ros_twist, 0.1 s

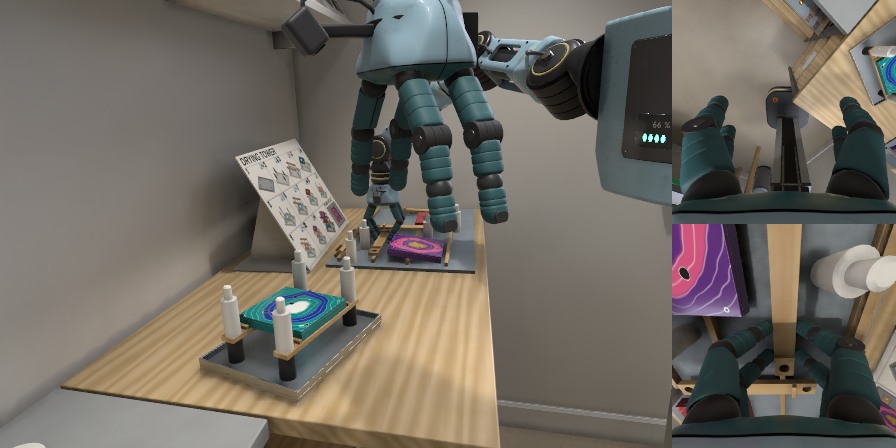R 177 -700 29, 0 0 -100, 81 -58 0, 21, tips 19 -18 132, 19 19 131, -19 19 131, -19 -18 132. L 498 40 303, 0 0 -100, 0 -100 0, 112, tips 19 66 131, 19 -66 131, -19 -66 131, -19 66 131. Base. Camera 667 341 372, -31 -91 -26, -94 34 -6

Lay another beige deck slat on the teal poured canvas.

right_twist: {linear: {x: 0.000, y: 0.000, z: 0.000}, angular: {x: 0.00, y: 0.00, z: 0.00}}
right_gripper: {position: 0.005}
right_thumb: {thumb_x: 0.000, thumb_y: 0.049, thumb_z: -0.025}
right_index: {index_x: 0.000, index_y: -0.084, index_z: -0.036}
right_middle: {middle_x: 0.000, middle_y: -0.075, middle_z: -0.026}
right_ring: {ring_x: 0.000, ring_y: 0.073, ring_z: -0.028}
left_twist: {linear: {x: 0.000, y: 0.000, z: 0.000}, angular: {x: 0.00, y: 0.00, z: 0.00}}
left_gripper: {position: 0.112}
left_thumb: {thumb_x: 0.000, thumb_y: 0.000, thumb_z: 0.000}
left_index: {index_x: 0.000, index_y: 0.000, index_z: 0.000}
left_middle: {middle_x: 0.000, middle_y: 0.000, middle_z: 0.000}
left_ring: {ring_x: 0.000, ring_y: 0.000, ring_z: 0.000}
cmd_vel: {linear: {x: 0.000, y: 0.000}, angular: {z: 0.00}}
